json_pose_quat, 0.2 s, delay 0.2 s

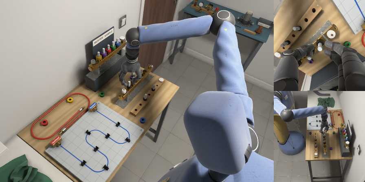R 743 -348 157, 0 0 -100, 55 83 -1, 32, tips 0 -28 176, 15 27 178, -15 26 178. Camera 85 301 1118, 45 -49 -75, -67 -74 9
{"arm": {"position": [0.743, -0.348, 0.157], "rotation": [0.001, -0.289, -0.957, 0.003], "gripper": 0.032, "thumb": [0.000, -0.028, 0.176], "index": [0.015, 0.027, 0.178], "middle": [-0.015, 0.026, 0.178]}}

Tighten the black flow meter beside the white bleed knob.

{"arm": {"position": [0.744, -0.348, 0.133], "rotation": [0.002, -0.290, -0.957, 0.002], "middle": [-0.015, 0.027, 0.178]}}
